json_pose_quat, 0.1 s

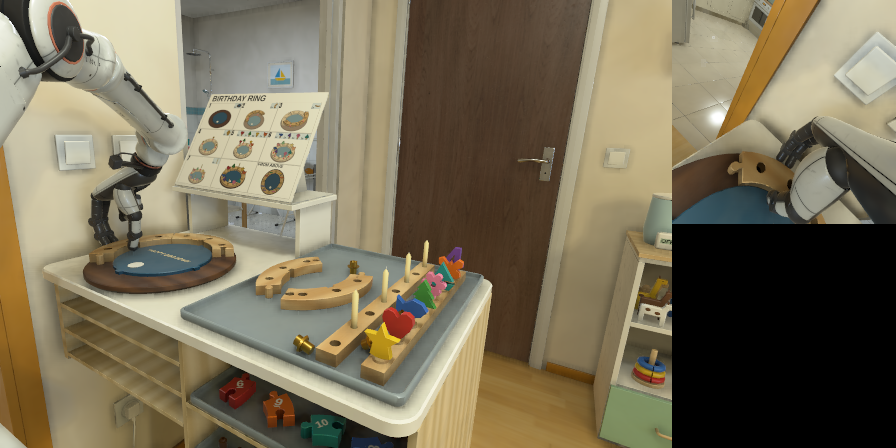R 560 509 47, 2 0 -100, -19 98 0, 49, tips 21 32 177, 33 102 178, 9 102 178, -13 61 80, -32 59 72. Base. Camera 53 -385 326, 84 49 -24, 51 -86 4
{"arm": {"position": [0.560, 0.509, 0.047], "rotation": [0.009, -0.094, 0.996, 0.000], "gripper": 0.049, "thumb": [0.021, 0.032, 0.177], "index": [0.033, 0.102, 0.178], "middle": [0.009, 0.102, 0.178], "ring": [-0.013, 0.061, 0.080], "little": [-0.032, 0.059, 0.072]}, "base": [0.000, 0.000, 0.000]}

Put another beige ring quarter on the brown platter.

{"arm": {"gripper": 0.059, "thumb": [0.021, 0.025, 0.177], "index": [0.033, 0.106, 0.178], "middle": [0.009, 0.106, 0.178], "ring": [-0.014, 0.059, 0.085], "little": [-0.030, 0.057, 0.077]}}
